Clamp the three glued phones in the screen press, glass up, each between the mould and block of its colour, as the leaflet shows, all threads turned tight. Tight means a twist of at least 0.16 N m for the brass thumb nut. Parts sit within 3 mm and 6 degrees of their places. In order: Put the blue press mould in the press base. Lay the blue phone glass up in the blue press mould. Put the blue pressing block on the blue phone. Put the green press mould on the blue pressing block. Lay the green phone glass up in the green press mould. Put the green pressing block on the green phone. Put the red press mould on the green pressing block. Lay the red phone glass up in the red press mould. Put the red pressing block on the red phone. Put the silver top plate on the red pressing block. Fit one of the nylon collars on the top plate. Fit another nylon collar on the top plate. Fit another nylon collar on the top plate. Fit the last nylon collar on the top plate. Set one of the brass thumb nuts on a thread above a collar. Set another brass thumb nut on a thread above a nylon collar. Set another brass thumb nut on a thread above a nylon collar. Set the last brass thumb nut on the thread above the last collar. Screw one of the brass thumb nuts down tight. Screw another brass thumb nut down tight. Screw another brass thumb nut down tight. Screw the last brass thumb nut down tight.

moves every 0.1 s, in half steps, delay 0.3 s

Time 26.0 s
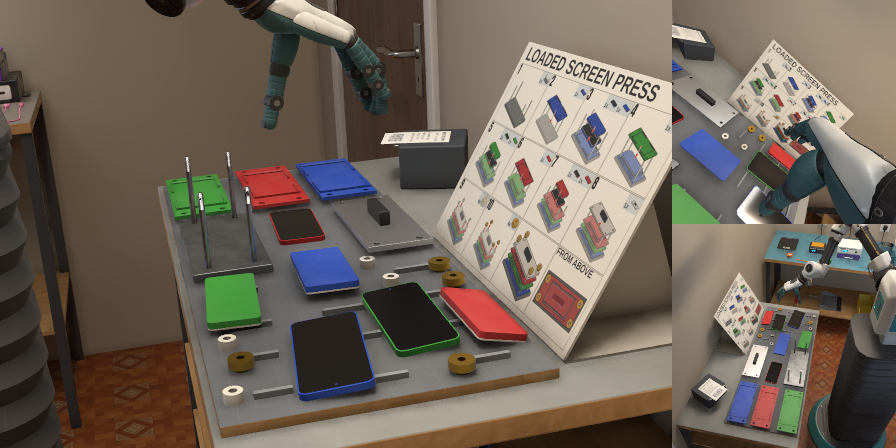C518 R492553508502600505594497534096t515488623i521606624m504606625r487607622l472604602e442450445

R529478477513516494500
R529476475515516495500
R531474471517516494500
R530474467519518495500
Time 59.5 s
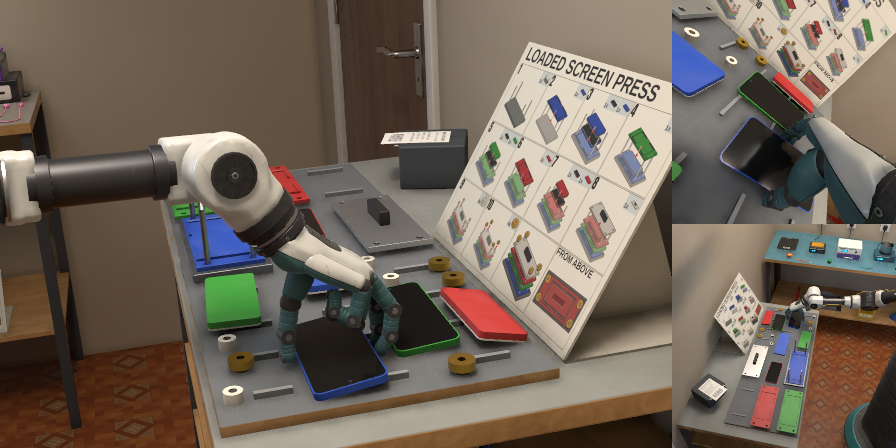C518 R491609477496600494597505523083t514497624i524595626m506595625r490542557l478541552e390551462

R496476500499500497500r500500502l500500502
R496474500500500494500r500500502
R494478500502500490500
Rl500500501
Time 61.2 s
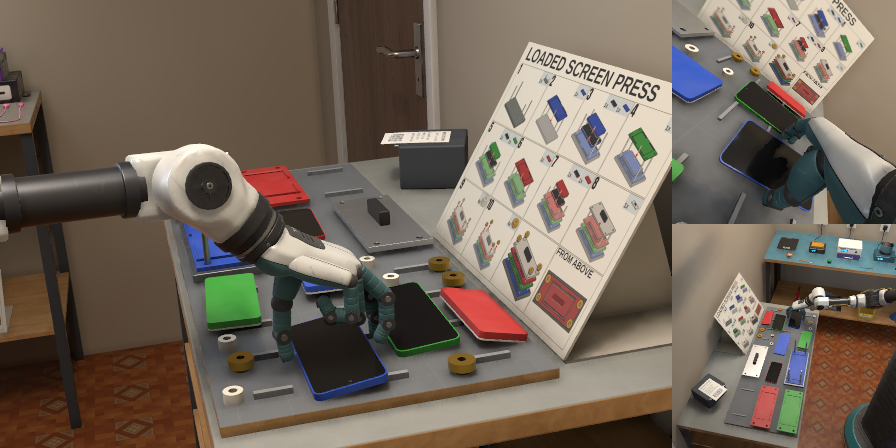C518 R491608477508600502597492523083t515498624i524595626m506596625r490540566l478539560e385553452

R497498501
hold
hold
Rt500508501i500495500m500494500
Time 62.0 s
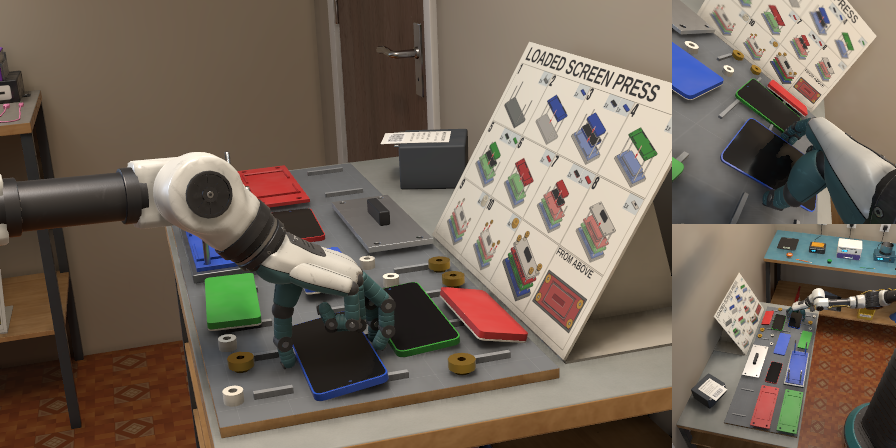C518 R491609477508600502597492523078t515499624i524592626m506592625r490540566l478539560e385553454

Rt501511501i499498501m500498500
Rt501512500i500496500m500495499r500500497l501500497
Ri500495500m500495500r500500497
R499498502501500498500t500511500r500500497l500500498
Rt500512500m500495500r500500497l500500498
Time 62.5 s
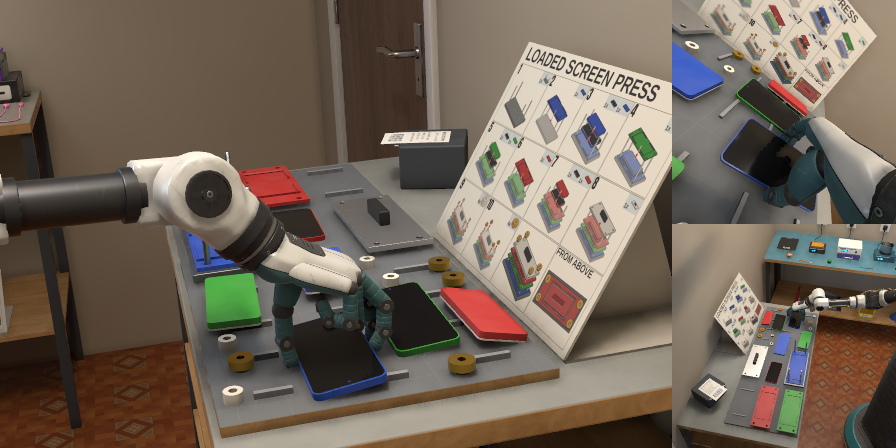C518 R491609477508600502597492523073t515502625i523591626m506591625r490540564l479539557e385553453

R497498501l500500498
Rm500495500r500501497l500501498
R499498502500498500500
R500498500500494500500
R500496500498488499500i500495500r500501498l500501499
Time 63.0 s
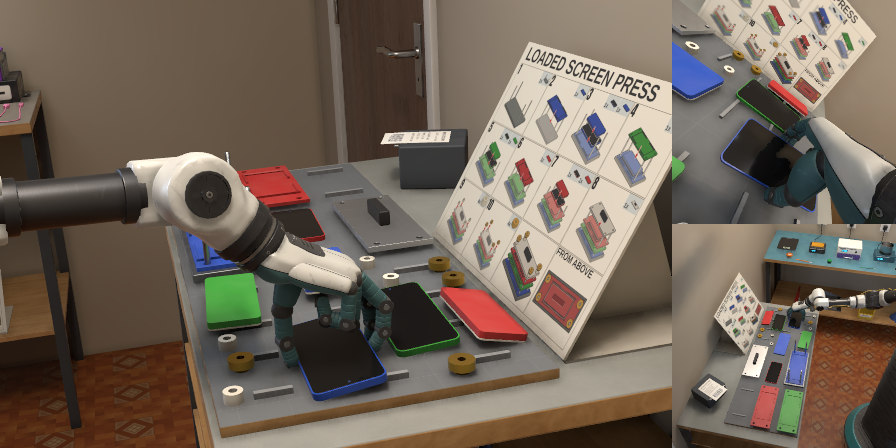C518 R491609477508600502597492523072t515503624i524590626m506590625r490540559l479540553e385553453

R498496499497484501500
R497496501497480501500
R499494502497478501500t498512500r499502499l500501499
R499494502497476501500
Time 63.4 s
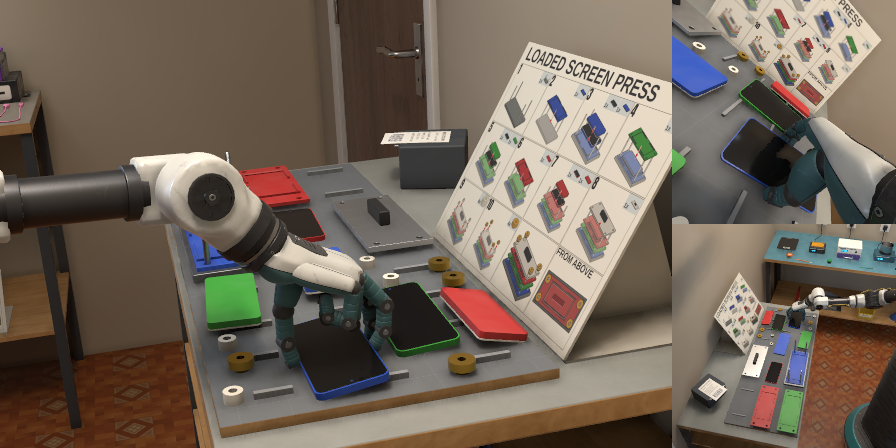C518 R491609477507600502595492529072t516503624i524590625m506590625r490542557l478541552e386553453

R497496501497476501500
R497496501497480501500
R497496501497482501500
R497496501497486501500t497512500
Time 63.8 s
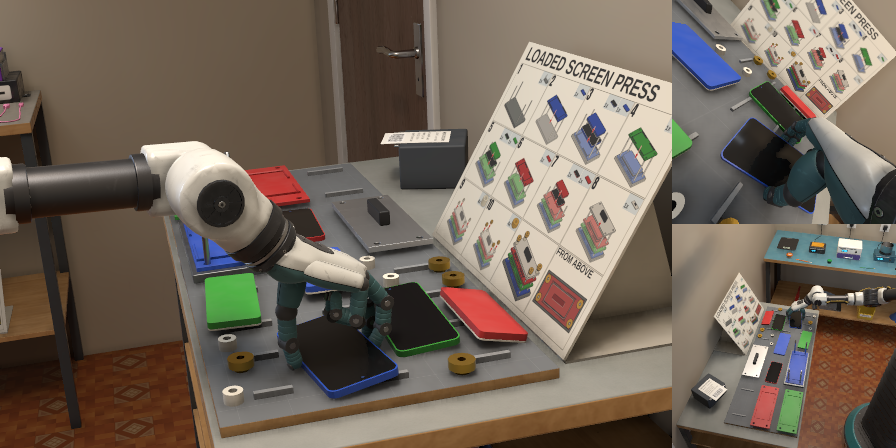C518 R491609477506600501590494544072t516503624i524590625m506589625r490543556l478542551e388550453

R497496501500490500500
hold
hold
hold
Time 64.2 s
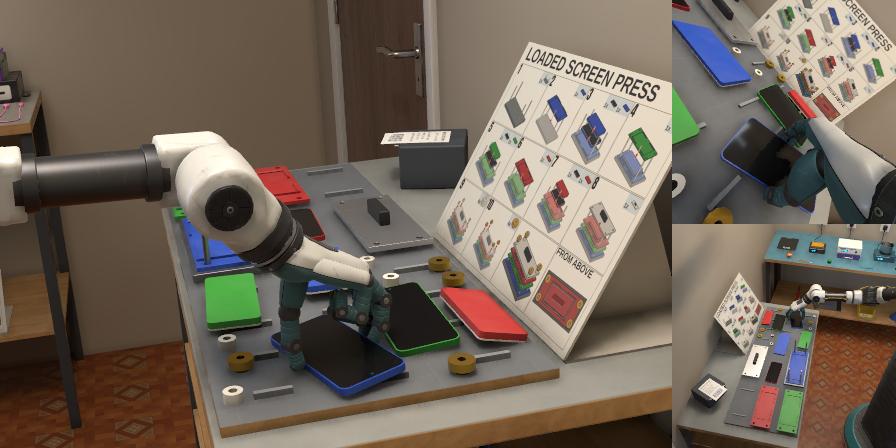C518 R491609477505600500584496554072t516503624i524590625m506590625r490543555l478542551e390548455

Rt498506500i500497500m500497500
Rt501500500i500499500m500499500
Rt500498500i500502500m500502500
R496494500t500496500i500504500m500504500
Rt500495500i500506500m500507500r500499502l500499501
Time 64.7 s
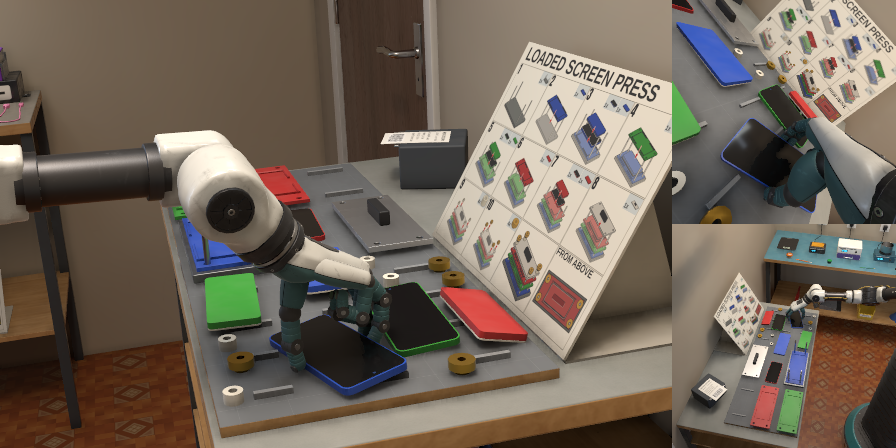C518 R491609477505600500584496555073t515503624i524590625m506590625r490543555l478542551e391548455

Rm500505500r501496504l501498505
Rt500499500r500499505l500499503
Rr500499503l501499505
R497492501r500501504l500500503
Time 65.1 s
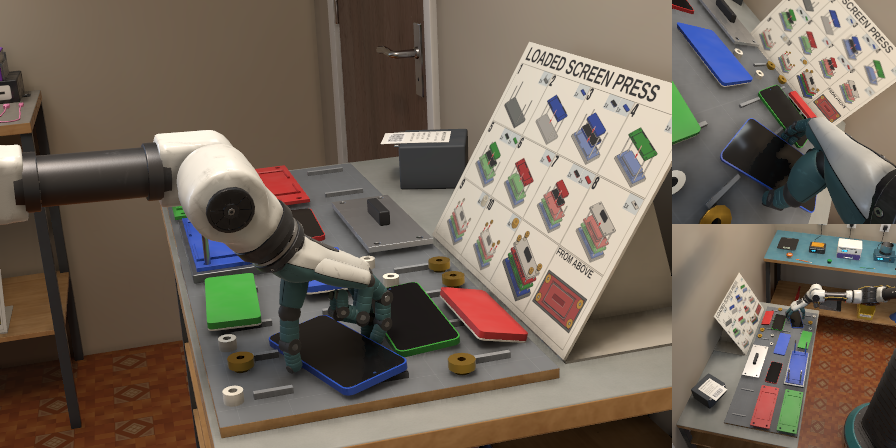C518 R491609477505600500584496555084t515497624i524595625m506595626r490542557l478542552e390548454

R496484500r500500504
R496476500501500496500l500500502
R492474499502500494500r500500502
R492478499502500494500
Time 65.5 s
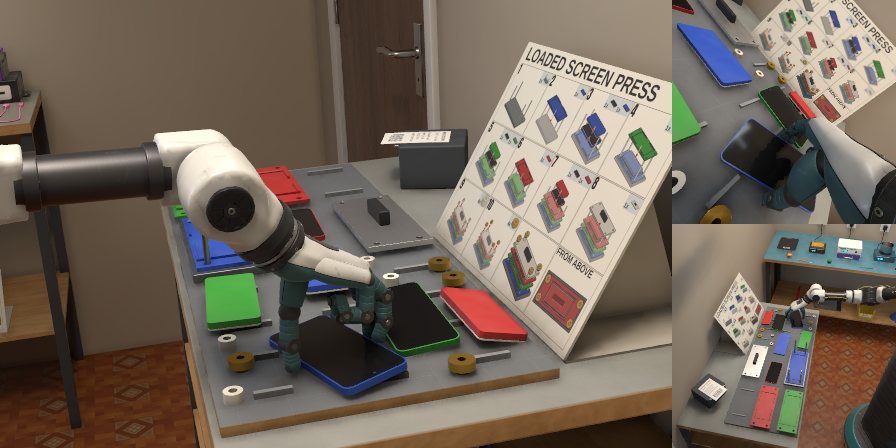C518 R491608477505600500583496555085t515497624i524596625m506597625r490541562l478540557e391547454

R494486500r500499501l501499501
Rr500499501
hold
hold
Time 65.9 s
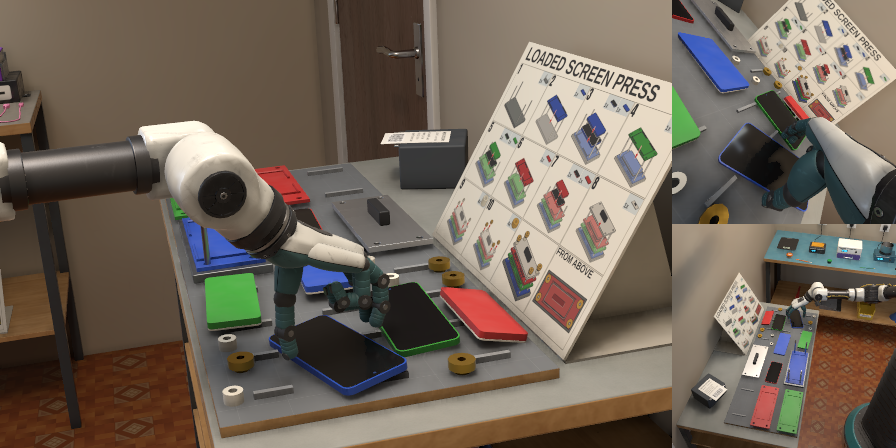C518 R491604477508600502583492555085t515497624i524596625m506597625r490541565l478540559e389547449

hold
R500506500
R500518500500502500500
R499524502
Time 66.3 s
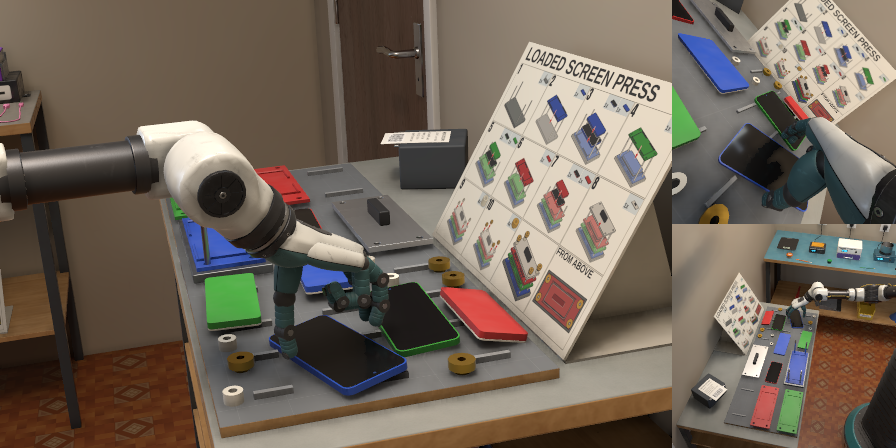C518 R491604477508600502583492555085t515497624i524596625m506597625r490540566l479539559e388547449

R499520504
R499508502500500500500
R496502500
hold
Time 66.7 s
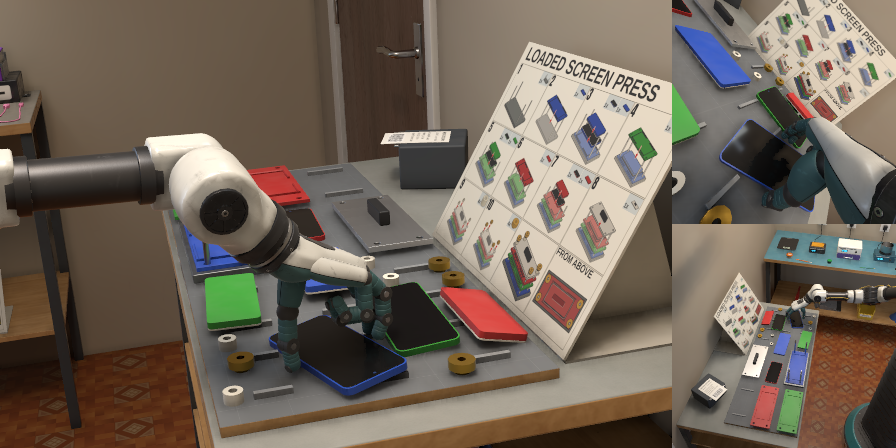C518 R491609477508600502584492554085t515497624i524596625m506597625r490540566l479539559e389548452

R496500500
Rt500501501
hold
hold
Rt499501500
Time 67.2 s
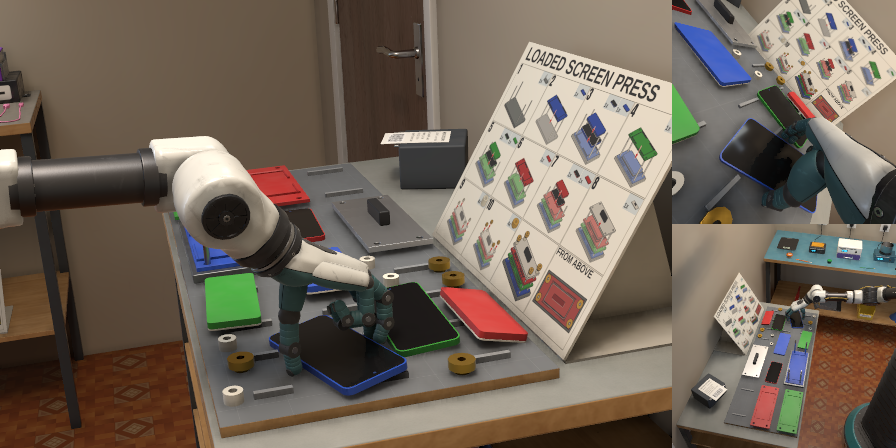C518 R491609477508600502584493554085t515497624i524596625m506597625r490540566l479539559e390548454

Rt499505500i500494500m500494500
Rt500511500i500488500m500488500
Rt500512500i500489500m500488500
Rt500513500i499500500m500500499
Rt500504501i499500500m500501500
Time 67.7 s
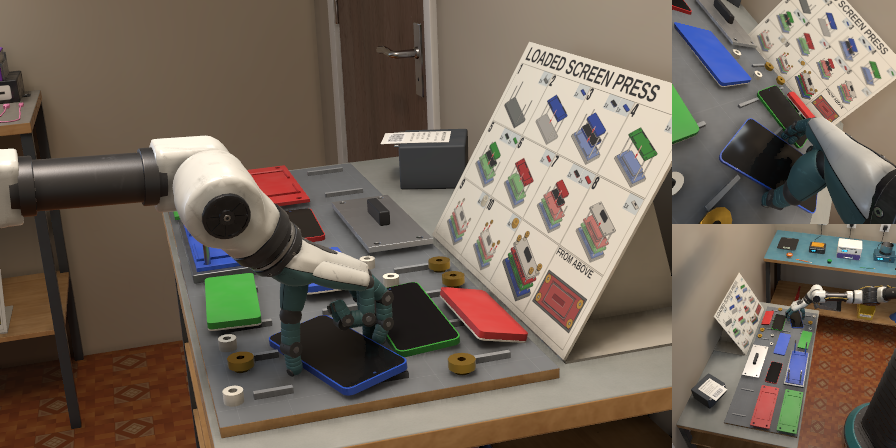C518 R491609477507600502584493554081t515497624i524592625m506593625r490540566l479539559e390548454

Rt500509501i500497500m500498499r500500498l500500498
Rt500513501i500493500m500494499r500500497
Ri500494500r500500497l501500497
Rt500515501i500494500m500495500r500500497
Rm500495500r500500497l501501498
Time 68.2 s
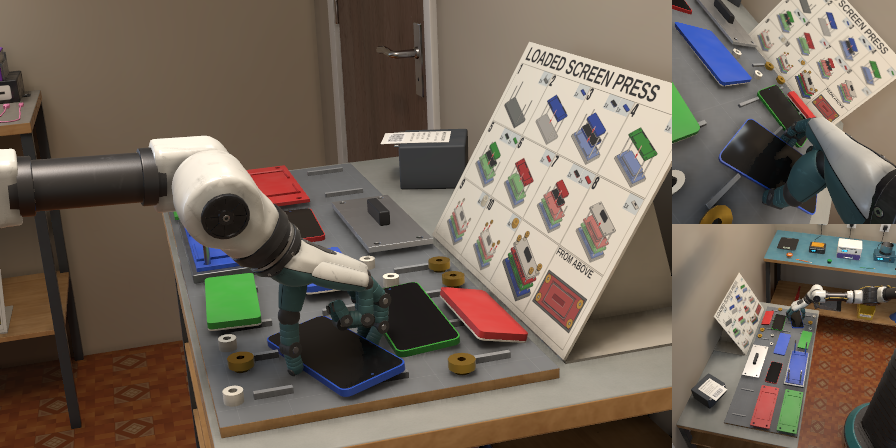C518 R491609477507600502584493554074t515499624i524588625m506588625r490540565l479539558e390548454

Rr500500497l500500498
Rr500500497l500500498
hold
Rr500501498l500501498
R497496503
R497490503
R497474503t500515500r499501498l500501499
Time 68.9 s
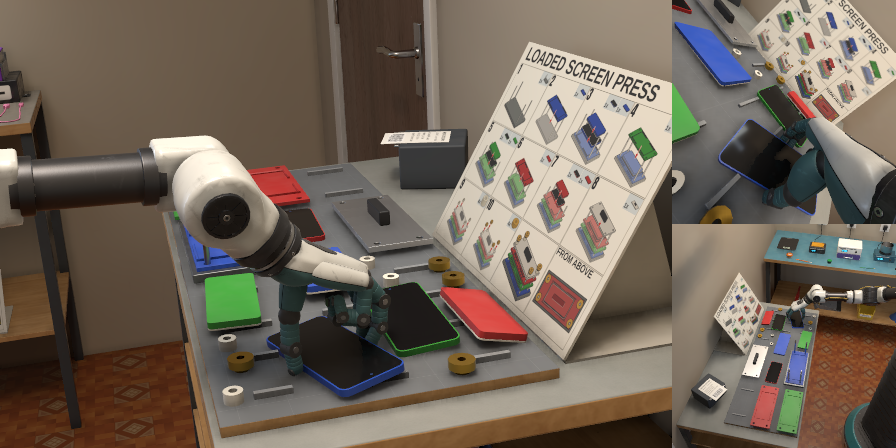C518 R491609477507600502584493554072t516499624i524586625m506586625r490540559l479540554e390548454

R497454501
R496428500
R496404500i499493500m500494499r500502499l500501499
R493390506
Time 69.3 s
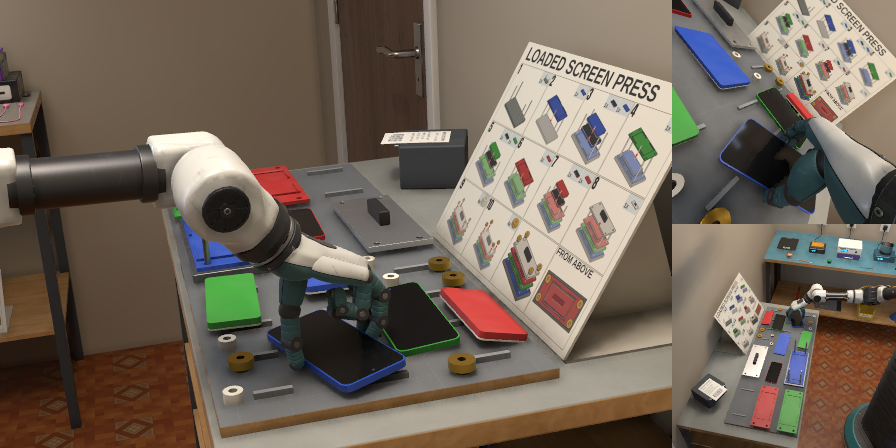C518 R491607477508600502584493554072t515501624i524587625m506587625r490541557l478541552e389548452

R490392515499502502500
R478410543501504503500
R467432571501506503500
R460462589499508502500
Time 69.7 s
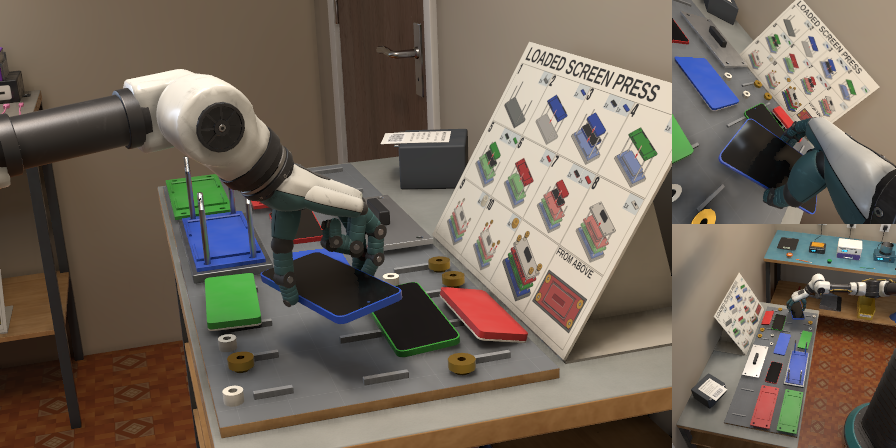C518 R491588478508600502584492554072t515501624i524587625m506587625r490543556l478542551e389542443

R459482598499510504500
R456494603500510504500
R454496604501510503500
R455496601499510502500
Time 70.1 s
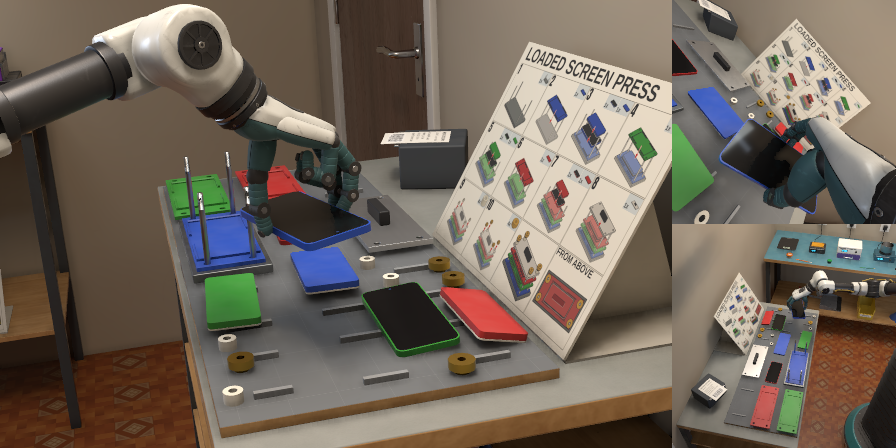C518 R484576493506600501587494550072t515501624i524587625m506587625r490543556l478542551e389542443

R455496601499510502500
R455496601499510504500
R456496599499510504500
R456494599499510502500
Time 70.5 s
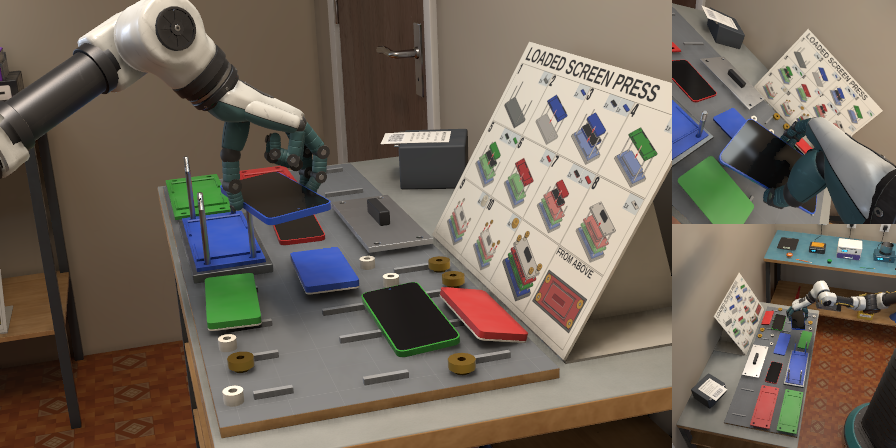C518 R475576514504600501590496543072t515501624i524587625m506587625r490543556l478542551e387555462

R455496601499510502500
R455496601501510503500
R453496600501510503500
R454496598499510502500
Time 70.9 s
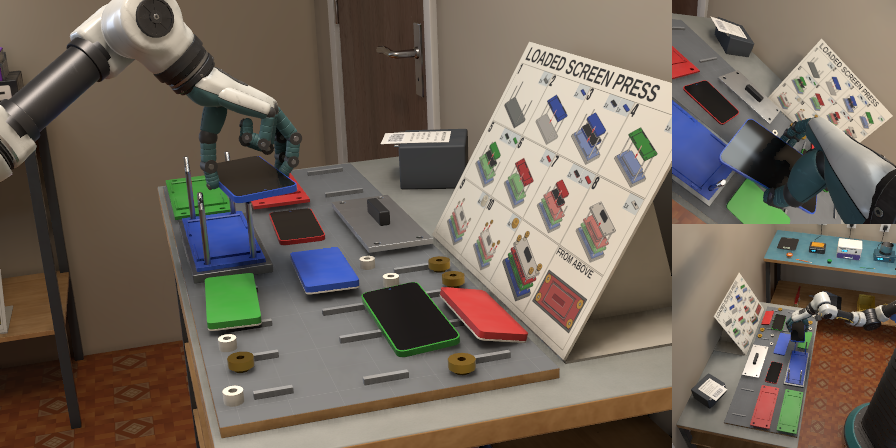C518 R466576536502600500593498536072t515501624i524587625m506587625r490543556l478542551e381561486

R458504595499510504500
R463532582499508502500
R471562562499506502500
R483582532
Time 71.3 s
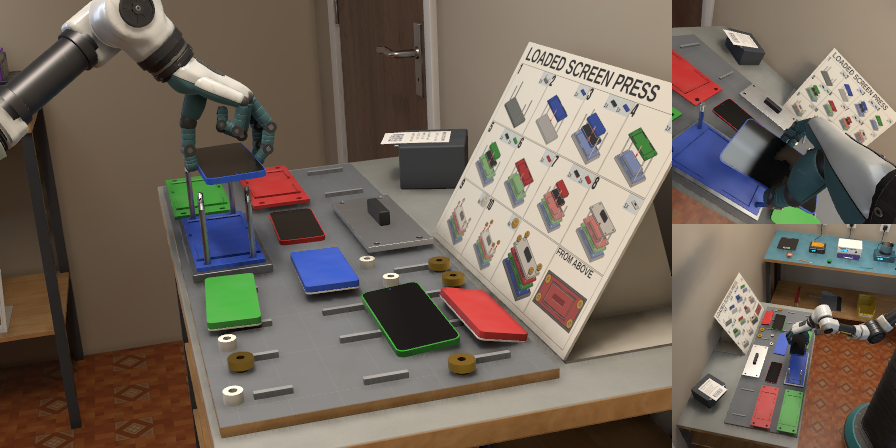C518 R457577557500600500596500528072t515501624i524587625m506587625r490543556l478542551e373561508

R494580510
R496562499
R496536499
R498514499
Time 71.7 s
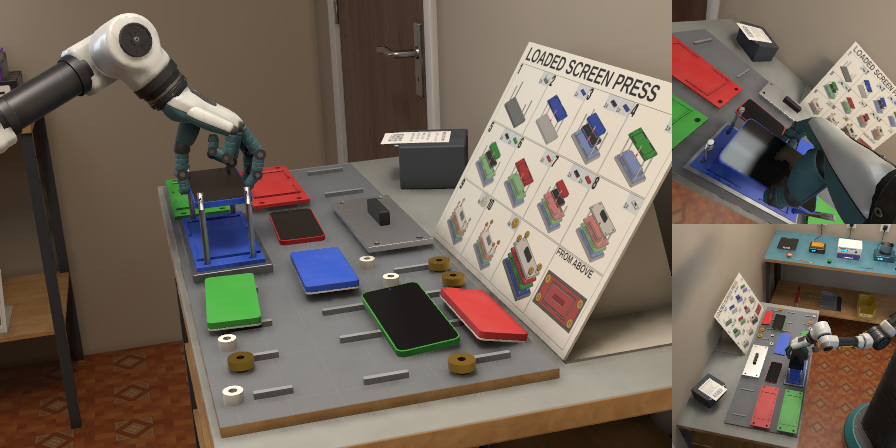C518 R452591568498600499597502525072t515501624i524587625m507587625r490543556l478542551e366560518

hold
hold
hold
hold
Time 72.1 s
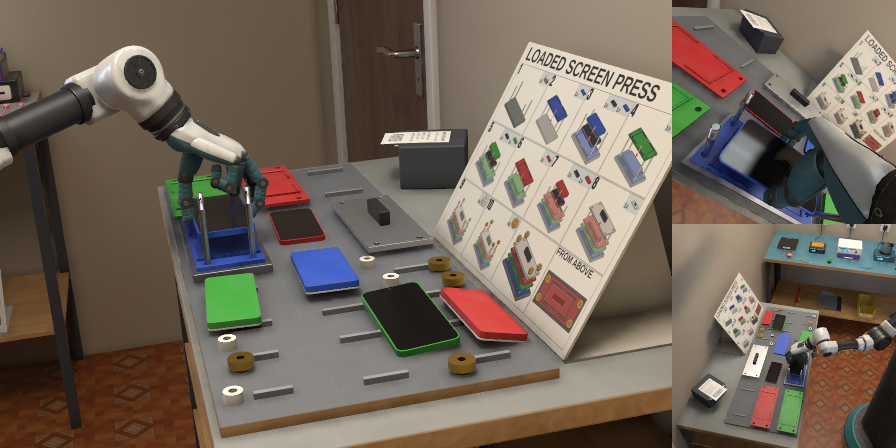C518 R452599568498600499597502525072t515501624i524587625m507587625r490543556l478542551e364562516

hold
R496502500
R496510500
R496520500501502498500
R496522499
R496518499
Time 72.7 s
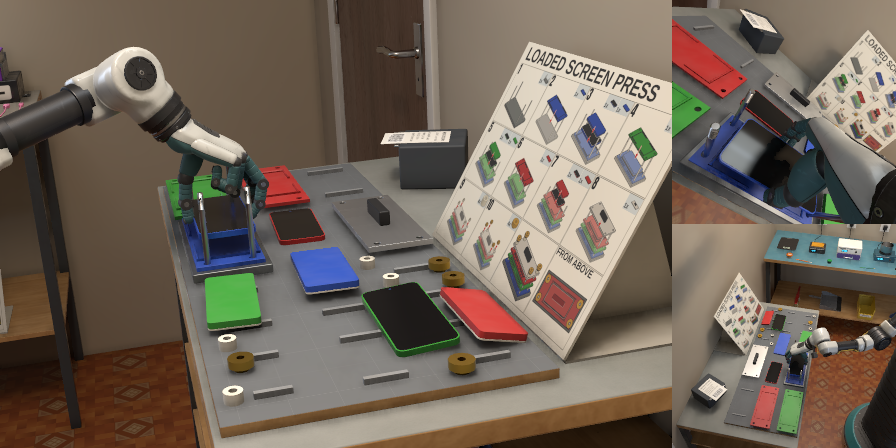C518 R452600568498600499597502525072t515501624i524587625m507587625r490543556l478542551e364562516

R496510499498500499500
hold
hold
hold
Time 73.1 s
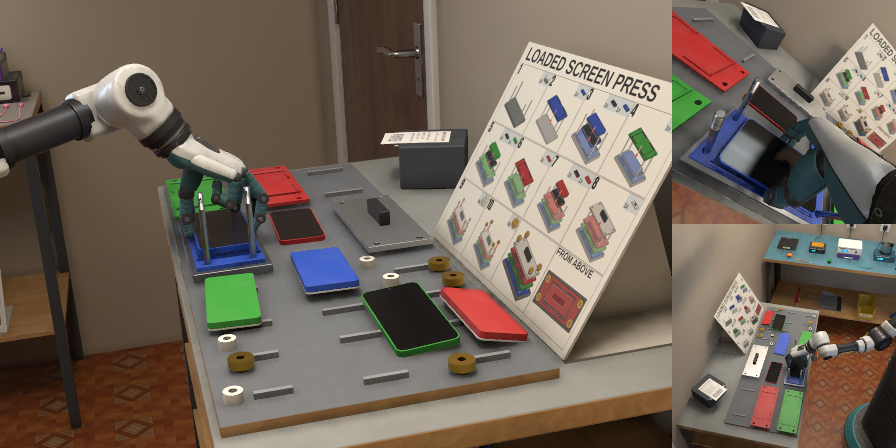C518 R452604568499600500597501524072t515501624i524587625m507587625r490543556l478542551e363563515

R497496501
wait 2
R497498501t501507501i500497500m499497500
Rt500501500i500499500m500499500
Rt500498500i500502500m500502500
Rt500496500i500505500m501505500
Rt500494500i500510500m500511500r500499502l500499501
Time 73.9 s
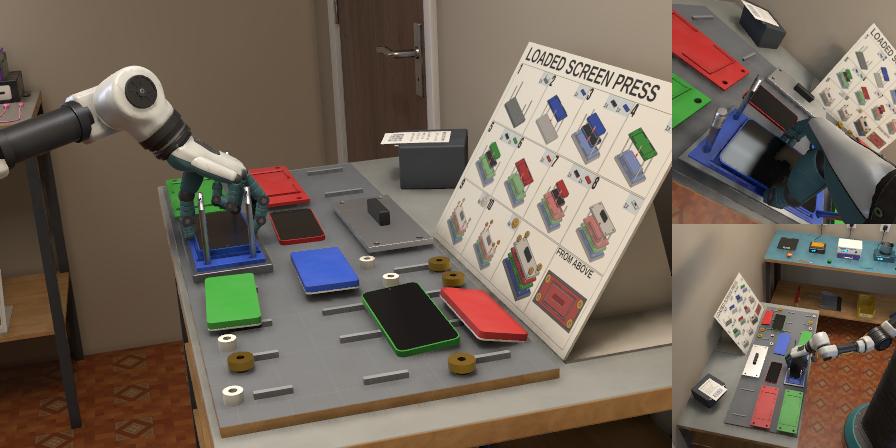C518 R452605568500600499597501524072t515501624i524587625m506587625r490543556l478542551e363563515

Rt500496500i500508500m500510500r500496503l501498505
Rt500501500i500504500m500505500r500499505l500499503
R496494499r500499504l501498505
R496488499m500499500r500501505l500500503
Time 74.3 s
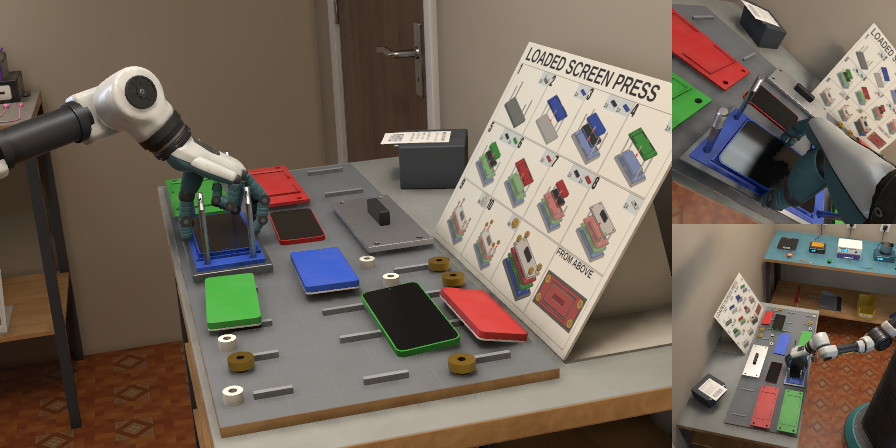C518 R452605568499600499597501524083t515495624i524593625m507593625r490543556l478542551e363563515

R496480499
R497462501r500500503l500500502
R497444501
R497422501r500500502
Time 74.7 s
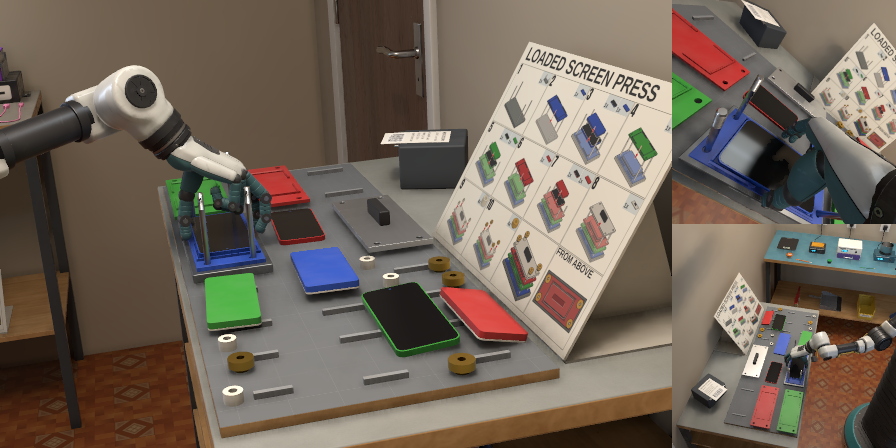C518 R452604568499600499597501524087t515496624i524598625m506598625r490541562l478540557e363563515

R497402501r500500501
R511398489l501499501
R531410471
R549438453
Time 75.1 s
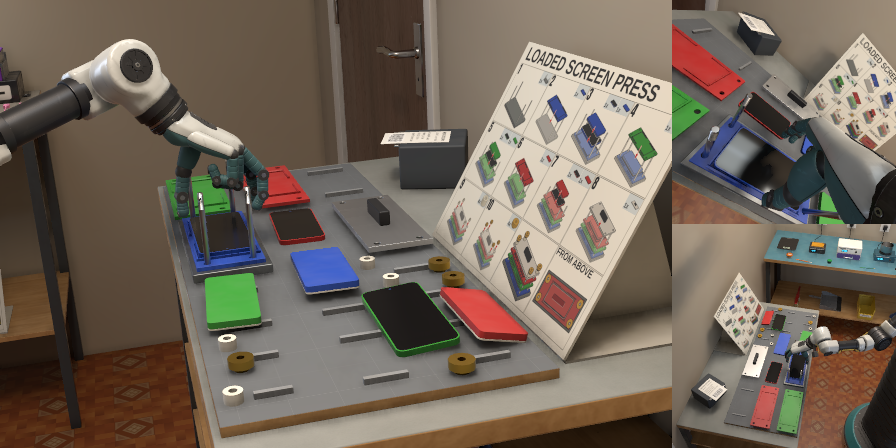C518 R452594568499600499597501524086t515496624i524597625m506597625r490541565l478540559e364562517

R562468441
R558490446
R539496462
R519494480
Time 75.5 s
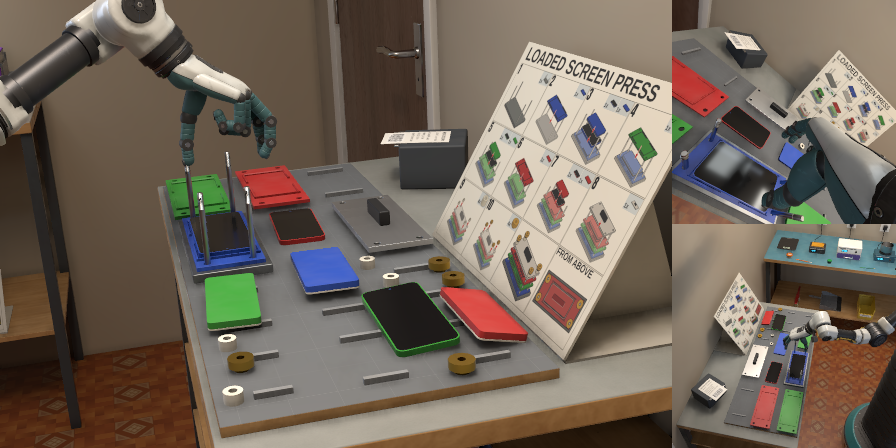C518 R458576562499600499597501524086t515496624i524597625m506597625r490541566l479539560e372557516

hold
hold
R496498500
hold
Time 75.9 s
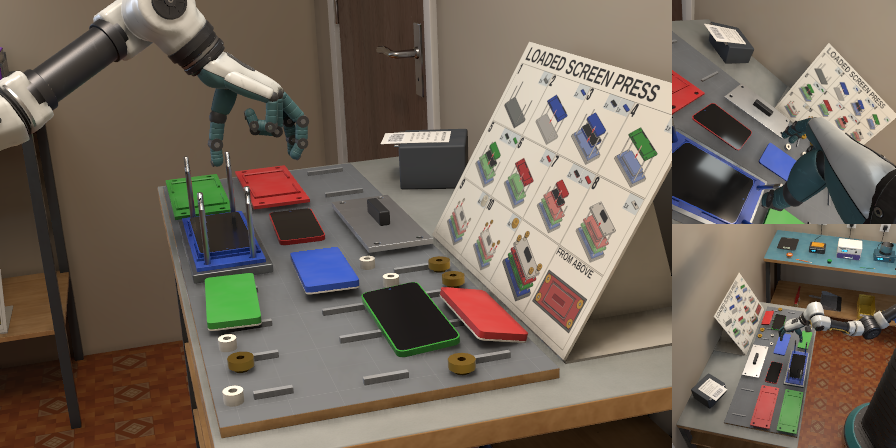C518 R468575554499600499597501524086t515496624i524597625m506597625r490541566l479539560e380555510

hold
hold
hold
R505496493t500506500i500495500m500494500
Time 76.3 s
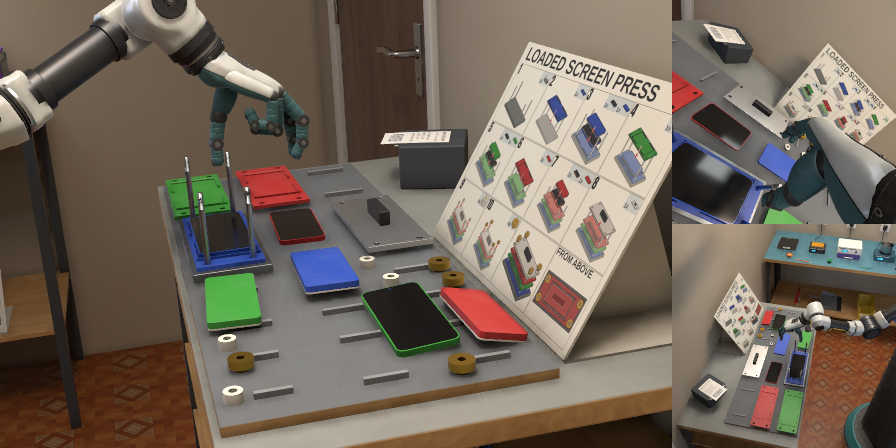C518 R468575554499600499597501524086t515496624i524597625m506597625r490541566l479539560e380555510

R517496483498502499500
R536496465496504499500i500495500
R553498448494506498500t500504500m500497500
R564506437495506496500t500501500m500499500
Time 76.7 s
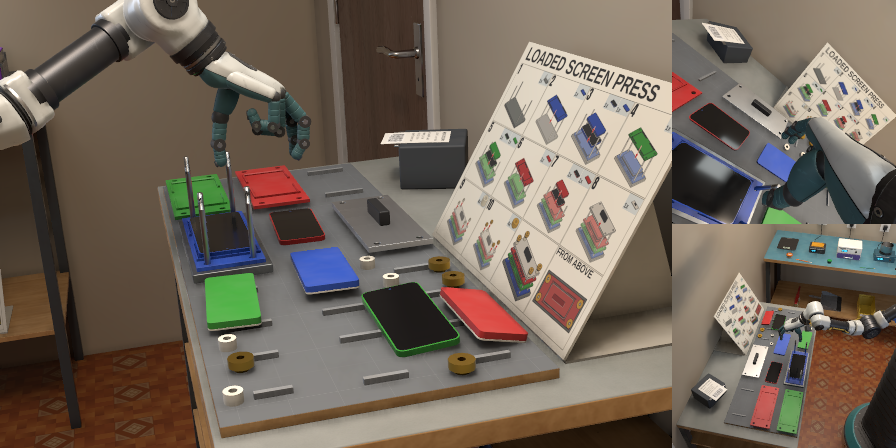C518 R469575553499600499597501524080t515500624i524594625m506594625r490541566l479539560e380554510

R566518438495506496500
R550548451495504496500
R530574469497502497500
R510588487498502499500
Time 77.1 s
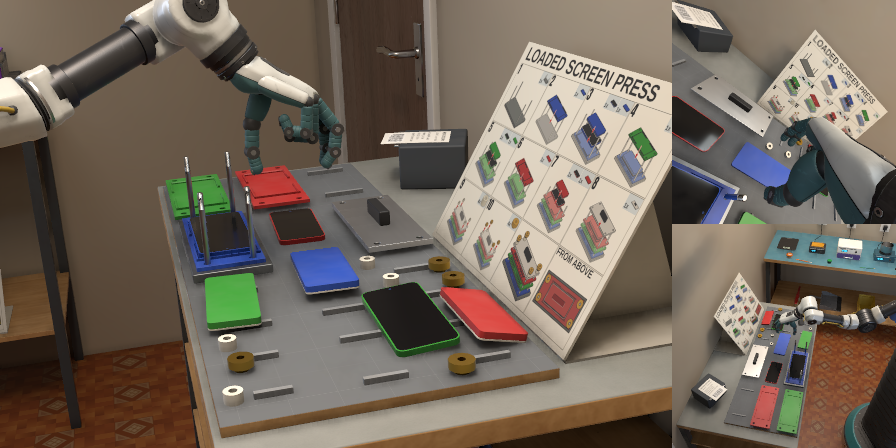C518 R481577542501600495598500520073t515504624i524591625m506591625r490541566l479539560e386550505

R499582497
R495560502
R496536500
R497512501
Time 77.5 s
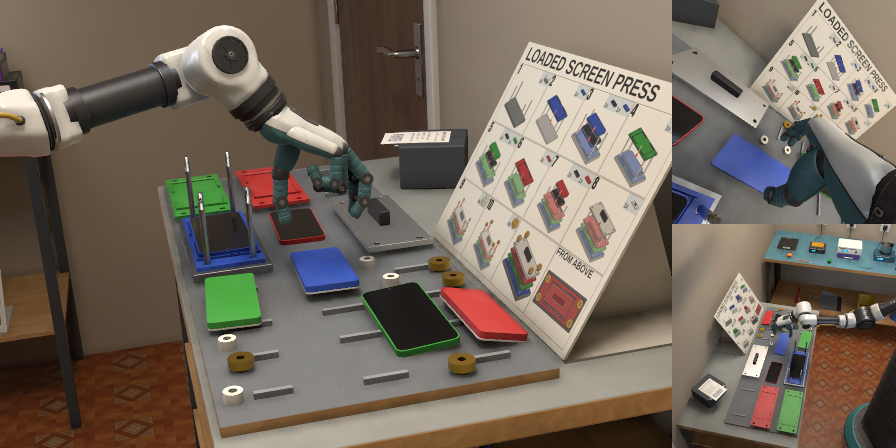C518 R487593536501600493598500518073t515503624i524591625m506591625r490541566l479539560e389549503

hold
R496496500
hold
hold
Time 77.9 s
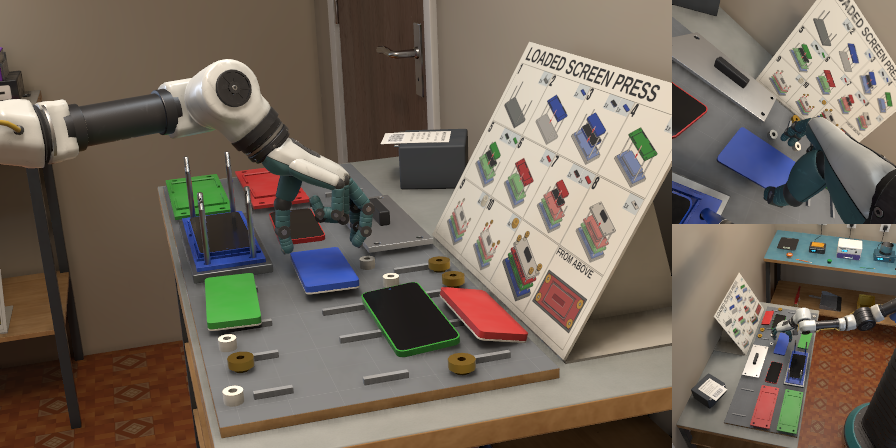C518 R487600536501600493598500518073t515503624i524591625m506591625r490541566l479539560e388549504

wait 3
R498494499
hold
R498494499
hold
hold
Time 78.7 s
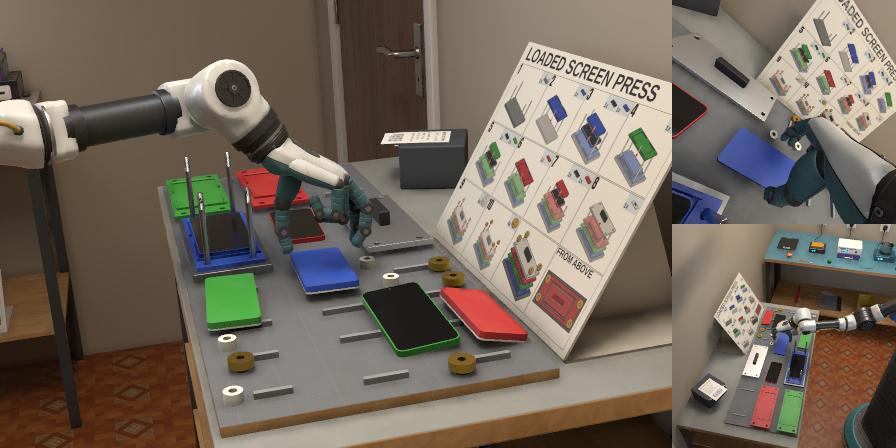C518 R487600536501600493598500518073t515503624i524591625m506591625r490541566l479539560e388549504

R496504499
R496516499
R496526499
R496528499
R496524499
R496518499
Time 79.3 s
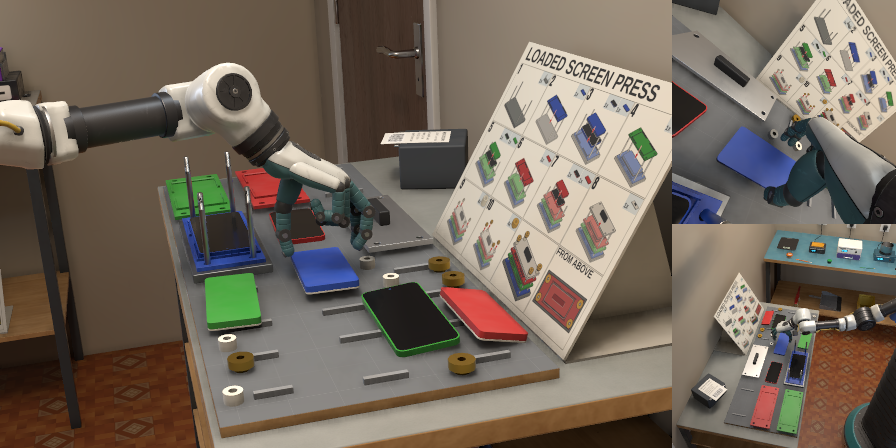C518 R487602536501600493598500518073t515503624i524591625m506591625r490541566l479539560e388549504

R496508499
hold
hold
hold
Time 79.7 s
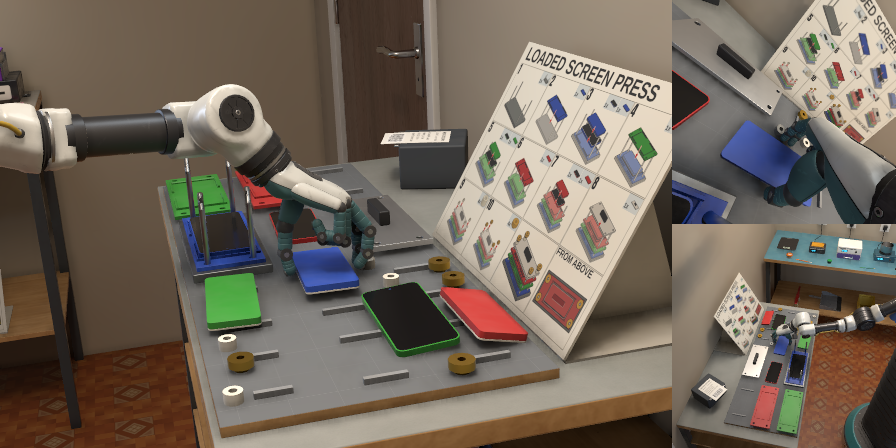C518 R487608536501600493598500518073t515503624i524591625m506591625r490541566l479539560e389548505

hold
Rt500512500i500488500m500488500
hold
Rt500501500i501500500m500498500
Rt500506500i500502500r500500499l500500499
Rt500513500i499498500m500498500r500500497l500500498
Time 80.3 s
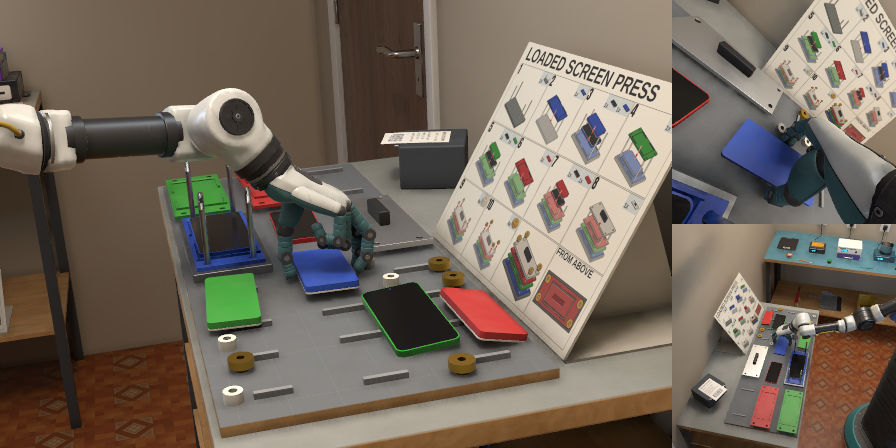C518 R487609535501600493598500518067t515506624i524588626m506588625r490541566l479539560e389548505

Rt500516499i499494500m500494499l501500497
Rt500513499m500493499r500500497
Rt501515499i500491500m500489499r500500497l501501497
Ri500490500r500500497
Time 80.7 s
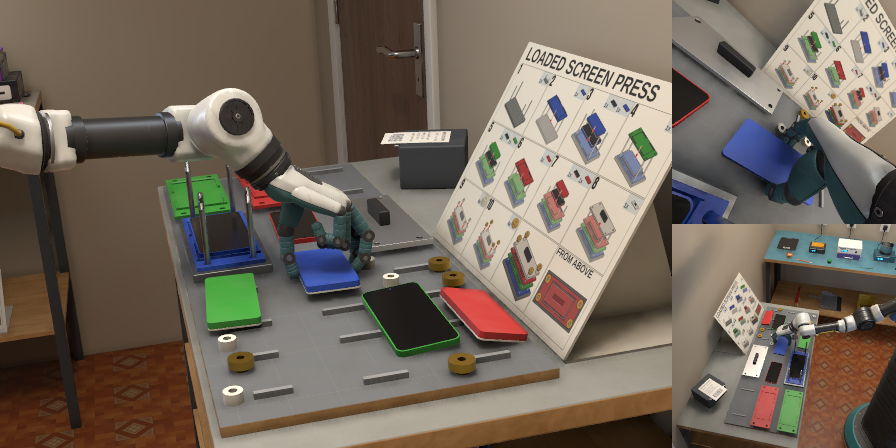C518 R487609535501600493598500518063t515509625i524587626m506587625r490541565l479539559e388548505

Rr500500497l500500498
Ri499492499r500500497l500500498
R498490499
R496478499
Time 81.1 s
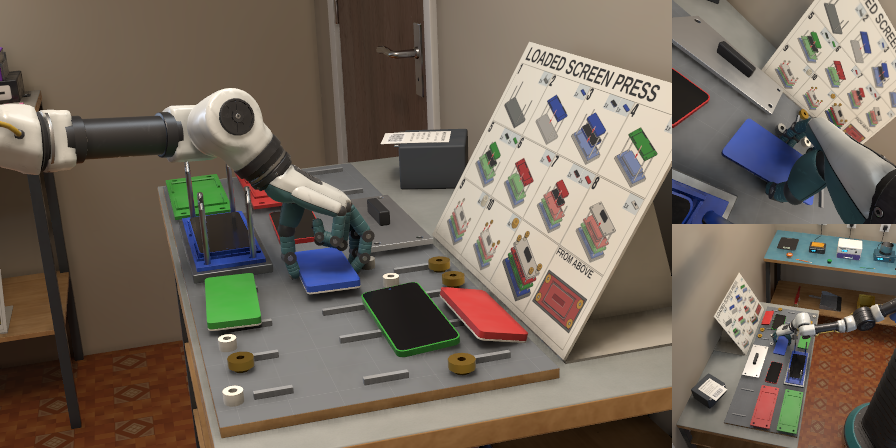C518 R487609535501600493598500518061t515509625i524585626m507585625r490541560l479540555e389548505

R497456501t500517498m499492498r500501498l500501499
R496436500
R496414500
R496400500r499501499l500501499
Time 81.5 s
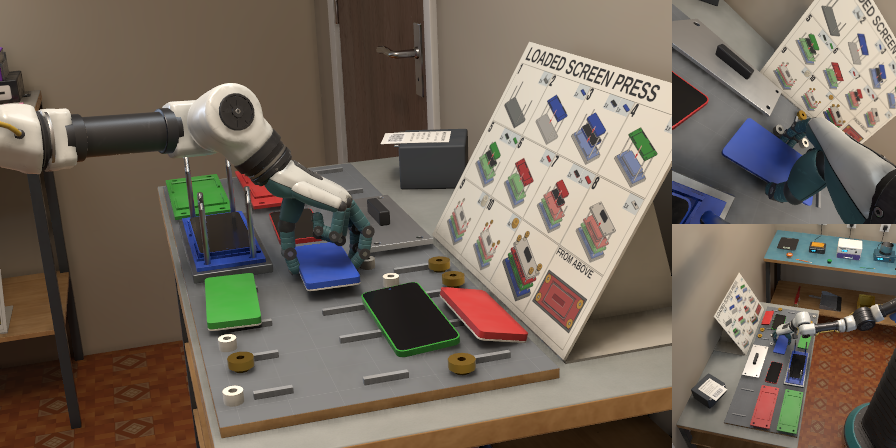C518 R487606535501600493598500518061t516509625i524585625m507585625r490540558l479540553e388548505

R486396509500498500500
R469404524
R449426542502498501500
R431456559504496501500
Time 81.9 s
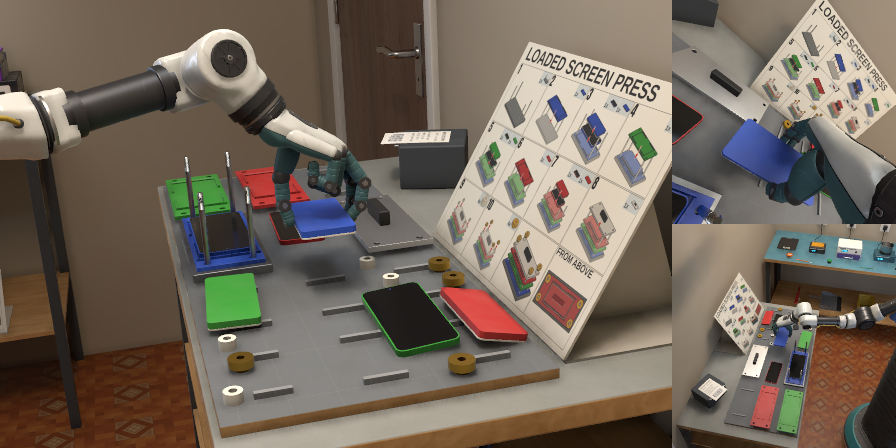C518 R487589536502600493598499518061t515509624i523585625m506585625r490542556l478541551e389549502

R419480567506496502500
R418492570506496502500
R419496569504496501500
R419498569504496501500
